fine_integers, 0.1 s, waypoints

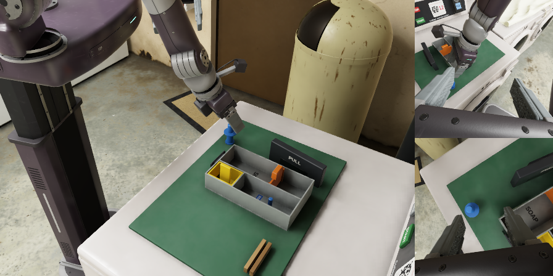R 431 -21 121, 32 37 -87, 75 -66 0, 66. L 275 61 315, 32 -75 -58, -93 -37 -4, 94. Camera 577 -749 680, -21 74 -64, 96 27 0
43055,-2092,12127,-25959,-11713,-6787,6599,27482,6053,31519,19895,-13817,10635,9400

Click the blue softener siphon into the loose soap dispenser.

41405,-869,11944,-24622,-13518,-6567,6599,27528,5983,31545,19899,-13841,10646,9400
